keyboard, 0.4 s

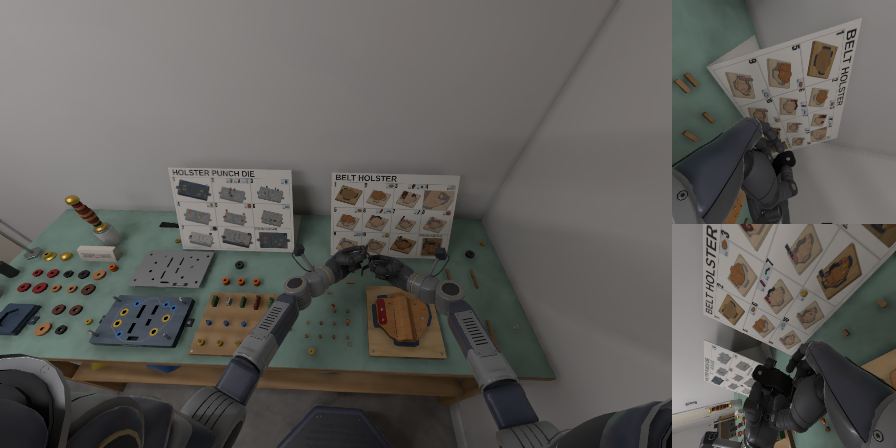R 91 624 412, -98 -8 18, 10 60 79, 22, tips 16 22 107, 17 73 107, 6 44 74, -10 40 66, -21 39 60. L 94 597 434, 94 -30 18, -5 -61 -79, 12, tips 17 -28 107, 18 -65 108, 7 -45 63, -10 -43 56, -22 -42 51. Base. Head 3 48. Camera 768, 0 74 67, 100 0 0

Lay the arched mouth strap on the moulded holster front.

R> a1 x8 thumb 1 5 0 index 1 -7 1 L> x12
